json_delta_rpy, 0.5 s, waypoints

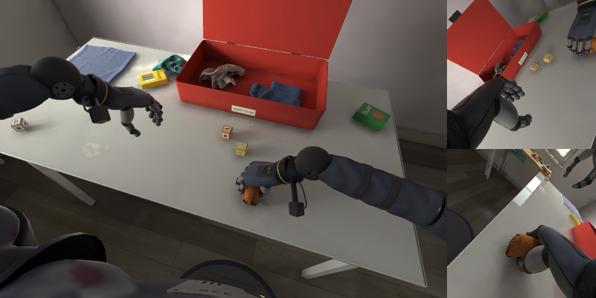R 383 1 14, -1 1 -100, 2 100 1, 12, tips 16 38 122, 21 65 125, 4 66 124, -13 63 122, -27 63 109. L 429 313 168, 0 0 -100, -84 54 0, 44, tips 15 -17 124, 21 -77 125, 4 -76 125, -13 -77 121, -28 -79 109. Base. Head 15 55. Camera 119 19 600, 55 15 -82, 26 -97 0

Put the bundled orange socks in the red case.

{"right": {"position": {"x": 2.9, "y": -3.0, "z": 40.4}, "rotation": {"roll": 0.2, "pitch": -0.5, "yaw": -2.8}, "grip": 0.00, "thumb": {"thumb_x": 1.0, "thumb_y": 16.0, "thumb_z": -6.0}, "index": {"index_x": -0.4, "index_y": -11.9, "index_z": -3.3}, "middle": {"middle_x": 0.2, "middle_y": -3.2, "middle_z": -1.3}, "ring": {"ring_x": 0.2, "ring_y": -1.4, "ring_z": -0.6}, "little": {"little_x": 0.0, "little_y": -1.0, "little_z": 0.0}}, "left": {"position": {"x": 0.2, "y": -0.2, "z": 0.1}, "thumb": {"thumb_x": 0.1, "thumb_y": 0.2, "thumb_z": 0.0}, "index": {"index_x": 0.0, "index_y": -0.1, "index_z": 0.0}, "middle": {"middle_x": 0.0, "middle_y": -0.1, "middle_z": 0.0}, "ring": {"ring_x": 0.0, "ring_y": -0.2, "ring_z": 0.0}, "little": {"little_x": 0.1, "little_y": -0.2, "little_z": 0.0}}}
